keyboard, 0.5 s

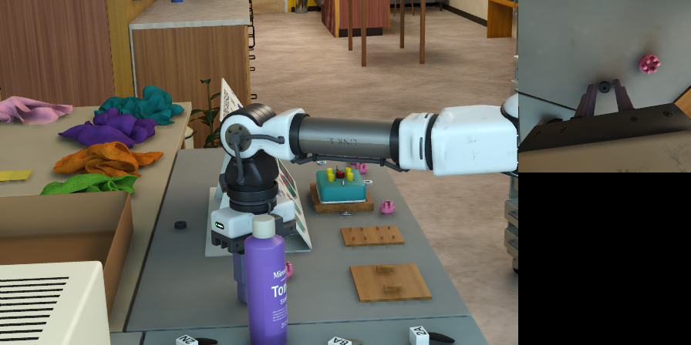R -24 482 1046, 0 100 0, 79 1 62, 32. Base. Camera 497, -1 29 96, 100 4 0

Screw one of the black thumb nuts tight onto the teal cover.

> x22
